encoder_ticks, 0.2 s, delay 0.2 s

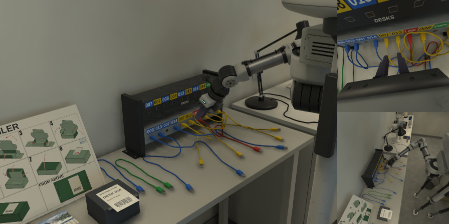R joints 75 102 -108 120 63 -43 54, 758 -109 891, 56 8 -83, 11 -99 -3, 24. Torso joints 664. Camera -183 848 1457, 71 -60 -38, -65 -76 -3
2896,3206,818,3417,2766,1557,2667,24,664

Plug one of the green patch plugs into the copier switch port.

3040,3121,777,3522,2609,1821,2521,24,664
